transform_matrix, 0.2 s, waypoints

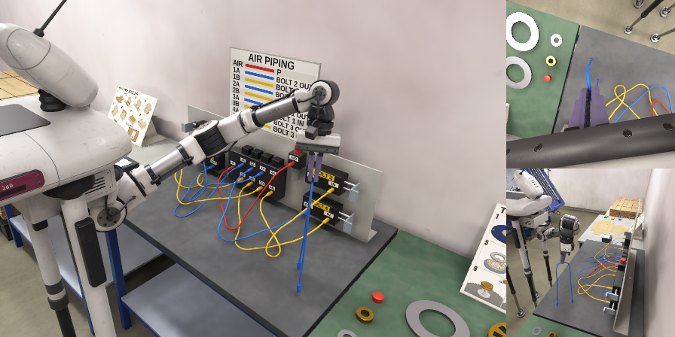R 630 -421 1236, -18 -10 -98, -49 87 0, 5. Base. Camera -150 -853 1705, 69 57 -46, 65 -76 4
matrix: -0.850 -0.495 -0.182 0.630 -0.484 0.869 -0.100 -0.421 0.208 0.003 -0.978 1.236; gripper: 0.005
base: 0.000 0.000 0.000

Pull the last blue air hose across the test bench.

matrix: -0.850 -0.495 -0.182 0.630 -0.484 0.869 -0.100 -0.421 0.208 0.003 -0.978 1.237; gripper: 0.000
